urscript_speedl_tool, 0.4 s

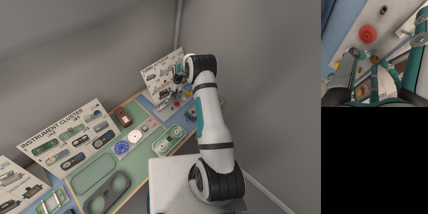R 118 858 699, 0 100 0, -52 0 85, 32, tips 0 -24 147, 113 -36 129, 14 19 147, -14 19 147, -113 -36 129. Camera 1763, 0 83 56, 100 0 0

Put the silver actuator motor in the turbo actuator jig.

speedl(in_tool([0.000, 0.000, 0.000, 0.00, 0.00, 0.00]), a=5)
rq_move(230)
set_thumb([0.000, 0.020, 0.000])
set_index([0.000, 0.000, 0.000])
set_middle([-0.010, -0.016, 0.000])
set_ring([0.010, -0.016, 0.000])
set_little([0.000, 0.000, 0.000])
